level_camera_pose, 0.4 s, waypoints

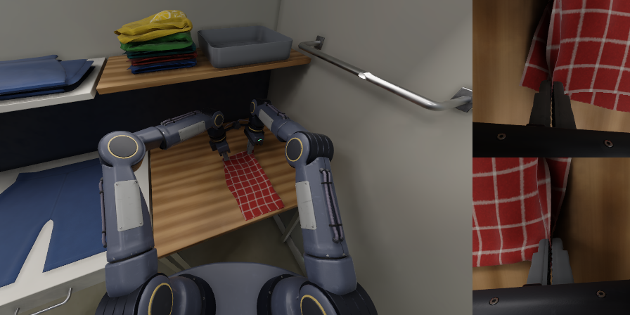R 63 581 582, -16 98 -10, -33 4 94, 2. L -48 582 539, 19 98 2, 33 -5 -94, 2. Base. Head 0 47. Camera 1382, 0 73 68, 100 0 0
R516645395484598490467504594002 L488646385519598502533495406002 B500500500 E500500

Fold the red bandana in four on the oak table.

R515649397482598493466500594001 L488650386518598506533499406017
